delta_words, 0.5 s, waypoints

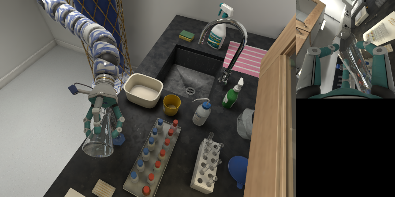R -133 444 194, 2 19 -98, 0 98 19, 54, tips 0 -27 145, 34 20 146, -34 20 146. Camera 1656, 1 82 58, 100 -1 0

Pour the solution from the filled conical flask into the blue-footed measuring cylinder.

R up 4 away 2 tipnear 3 close 15t500511496i454487475m546487475
